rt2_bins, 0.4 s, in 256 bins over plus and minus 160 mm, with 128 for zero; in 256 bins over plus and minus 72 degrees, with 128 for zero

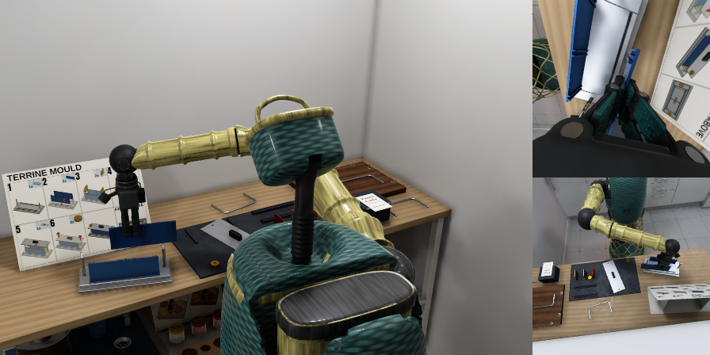R 746 210 129, 0 0 -100, 99 -17 0, 4. Base. Camera -885 509 1073, 82 -38 -43, -41 -91 1

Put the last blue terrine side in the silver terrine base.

0 116 169 114 128 128 125 255 128 128 128
